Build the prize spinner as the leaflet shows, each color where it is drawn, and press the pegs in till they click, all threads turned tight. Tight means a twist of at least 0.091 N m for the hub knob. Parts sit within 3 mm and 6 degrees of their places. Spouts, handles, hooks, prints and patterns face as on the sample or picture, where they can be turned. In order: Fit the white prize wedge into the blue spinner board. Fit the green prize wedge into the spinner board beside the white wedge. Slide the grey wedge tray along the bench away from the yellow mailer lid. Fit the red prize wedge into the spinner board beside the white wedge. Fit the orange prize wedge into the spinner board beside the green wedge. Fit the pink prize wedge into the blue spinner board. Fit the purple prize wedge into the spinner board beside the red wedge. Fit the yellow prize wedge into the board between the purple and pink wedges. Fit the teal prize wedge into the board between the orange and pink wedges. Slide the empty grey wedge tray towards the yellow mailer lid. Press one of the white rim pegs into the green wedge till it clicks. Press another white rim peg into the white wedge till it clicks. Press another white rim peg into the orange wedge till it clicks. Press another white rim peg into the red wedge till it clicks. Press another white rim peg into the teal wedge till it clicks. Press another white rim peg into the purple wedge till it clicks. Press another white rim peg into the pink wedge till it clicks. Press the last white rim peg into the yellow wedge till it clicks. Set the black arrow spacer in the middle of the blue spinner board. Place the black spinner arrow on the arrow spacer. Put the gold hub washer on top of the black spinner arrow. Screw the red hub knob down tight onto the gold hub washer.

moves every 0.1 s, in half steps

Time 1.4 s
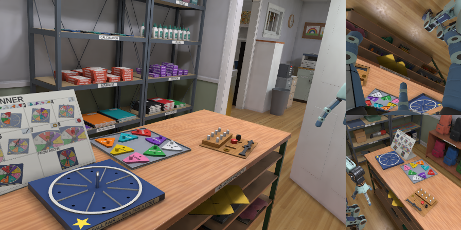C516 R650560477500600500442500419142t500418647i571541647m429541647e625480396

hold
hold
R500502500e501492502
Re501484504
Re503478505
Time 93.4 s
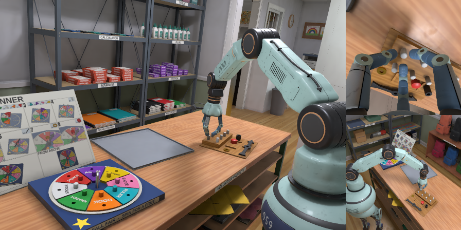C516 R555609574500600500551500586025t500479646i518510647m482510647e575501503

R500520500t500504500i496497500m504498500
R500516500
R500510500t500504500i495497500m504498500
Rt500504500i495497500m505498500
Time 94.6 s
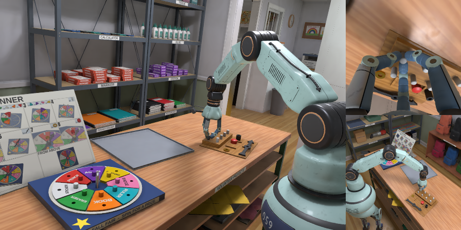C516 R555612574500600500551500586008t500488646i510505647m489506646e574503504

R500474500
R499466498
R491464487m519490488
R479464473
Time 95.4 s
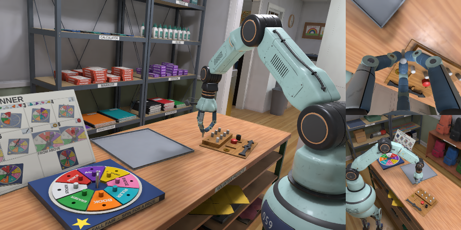C516 R544601559500600500551500586008t500488646i510505647m489506646e570490492

R436488414
R435486411
R438488415498498499500
R436490414
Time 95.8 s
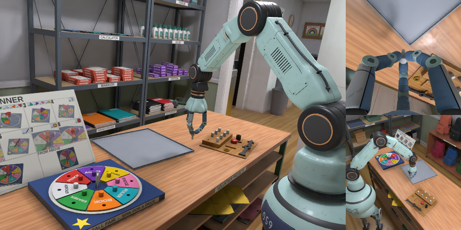C516 R530598540500600500550499587008t500488646i510505647m489506646e563482480

R435492411
R436492414499498502500
R437492412
R435492411
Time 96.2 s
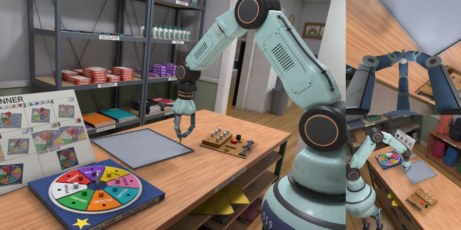C516 R516596521500600501549499587008t500488646i510505647m489506646e558478469

R436494414498498499500
R435496411
R437498412
R437498412
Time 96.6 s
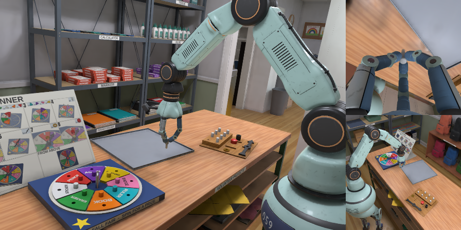C516 R502595502501600500548499588008t500488646i510505647m489506646e553477459

R436500414499498502500
R436500414
R437502412
R437502412498498499500
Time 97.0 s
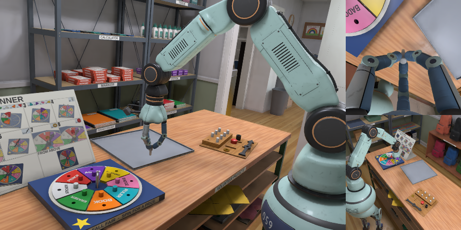C516 R488595483500600501547499588008t500488646i510505647m489506646e547478450

R438504415
R436506414
R437506412499498502500
R437506412
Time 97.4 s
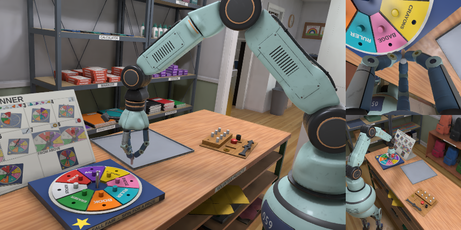C516 R474596464501600500546499589008t500488646i510505647m489506646e540482442

R437506412
R435508411498498501500
R436508414
R437508412
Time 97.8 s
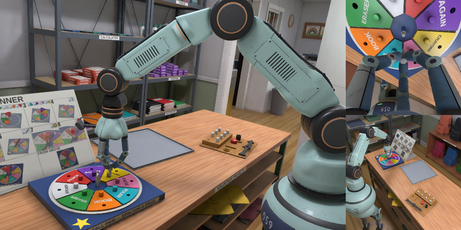C516 R460598445500600500545500589008t500488646i510505647m489506646e532489434

R437508412500498500500
R440512415
R445520425
R455524441
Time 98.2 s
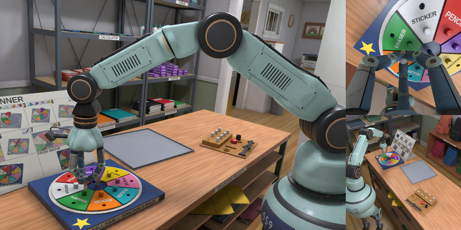C516 R447600427501600500544500590008t500488646i510505647m489506646e525500426

R470524460
R485518479499498502500
R495510494
hold
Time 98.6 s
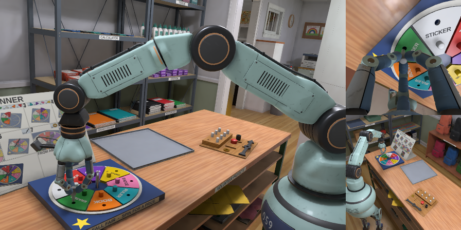C516 R443604421500600500543500590008t500488646i510505647m489506646e522506423

R500500500
hold
hold
R499502502499500502500
R499506502
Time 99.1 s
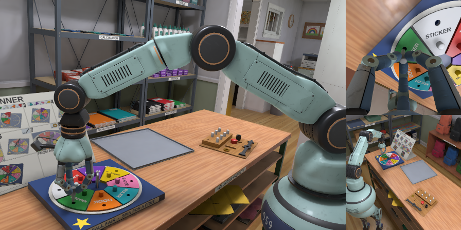C516 R443605421499600500543500590008t500488646i510505647m489506646e522505423

R499510502499500502500
R499514502
R499516502
R499516502
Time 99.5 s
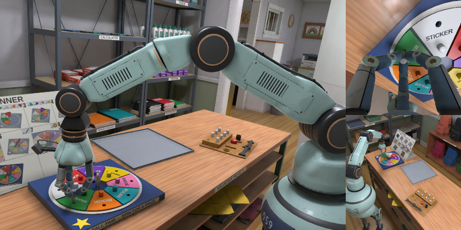C516 R443607422499600500543501590008t500488646i510505647m489506646e521506423

R500518500
R502522501
R502528501
R500526500
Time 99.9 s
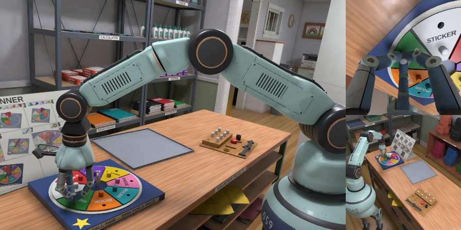C516 R443610422498600500543501590007t500488646i510505646m489506646e520508423

R500528500500500500500
R500532500
R501532498
hold
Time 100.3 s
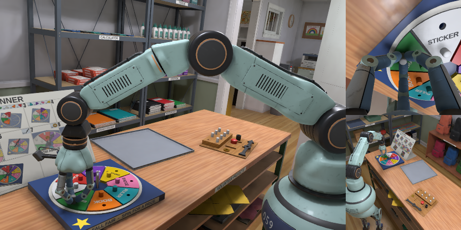C516 R443612422498600500543501590007t500488645i510505646m489506645e520509423

R501514498
R500506500
R500500500
R501496498
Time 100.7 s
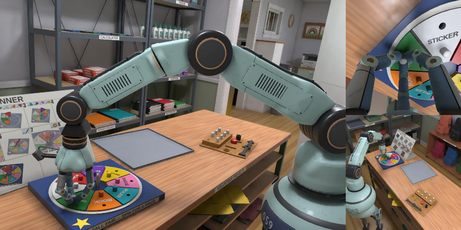C516 R443612422498600500543501590008t500488646i510505646m489506646e520508423

R501496498
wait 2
Rt500507497i490494495m510494495
R500496500t500499500i499500500m500499500
Rt500498500i502501500m498501500
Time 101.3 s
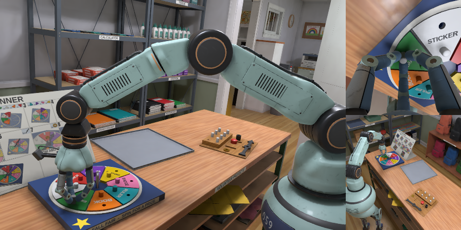C516 R443611422498600500543501590010t500486646i511506647m488507647e520508423

Rt500496499i503502499m497502499
Rt500494500i507504499m495503499
Rm495503500
hold
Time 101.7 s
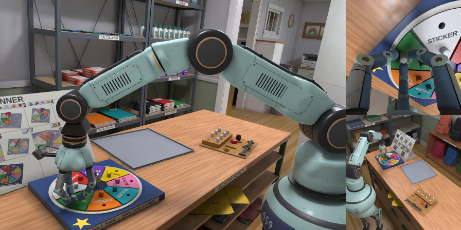C516 R443611422498600500543501590022t500481646i517509646m483510646e521508423

Ri502502501
R500496500i500501500
R503488503
R512476514
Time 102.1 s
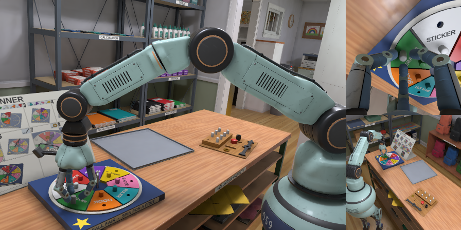C516 R443609422498600500543501590025t500480646i518510646m482510646e521507423

R524464530
R539456549
R552458564
R563466575
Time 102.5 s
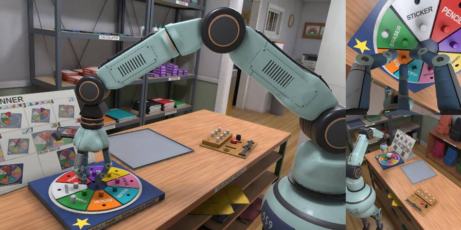C516 R452600434498600499543502590024t500480646i518510646m482510646e527495428

R566480578
R567488583
R567496583
R569500583
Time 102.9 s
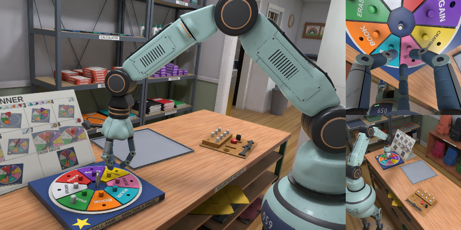C516 R467598451498600499543502590024t500480646i518510646m482511646e536485436

R569500583
R569498583
R569500583
R569500583
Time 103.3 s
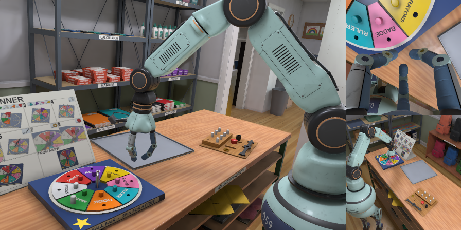C516 R482598469498600499543502590024t500480646i518510646m482511646e543479444

R569500583
R569500583502500499500
R569500583
R568500585
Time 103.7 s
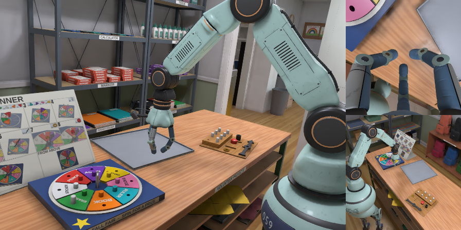C516 R497598487498600500543501590024t500480646i518510646m482511646e550476452

R569500583
R569500583
R569500583501500498500
R570500586
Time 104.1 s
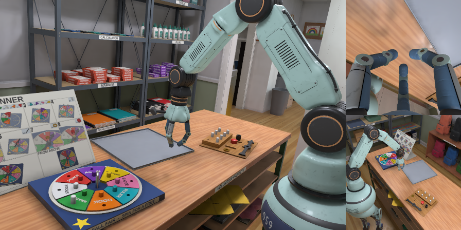C516 R512598505498600499543501590024t500480646i518510646m482511646e556475460

R569502583
R569502583
R569504581
R569506583
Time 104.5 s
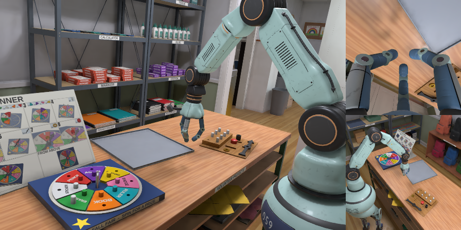C516 R528599523498600499543501590024t500480646i518510646m482511646e562476470

R567506583
R569506583
R568506581
R569510583
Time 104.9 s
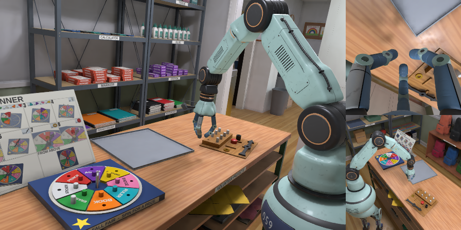C516 R543600541498600499543501590024t500480646i518510646m482511646e568480481

R567510583502500499500
R569510581
R568512581
R563514575
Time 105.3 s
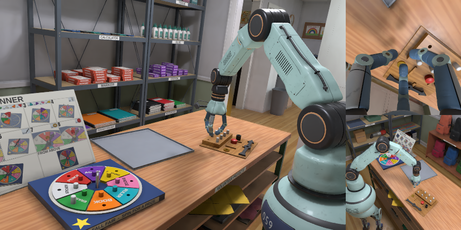C516 R558603559499600500543501590024t500480646i518510646m482511646e575486492

R553518566
R540520548
R525518528
R509510511501500498500
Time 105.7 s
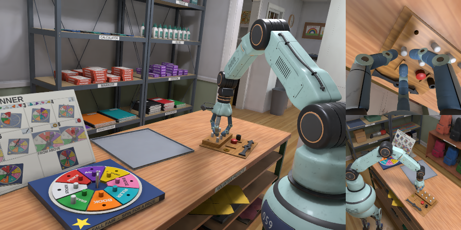C516 R565606568499600500543501590024t500480646i518510646m482511646e580493499

R503504503
hold
R500500500
hold
R500502500
R500506500
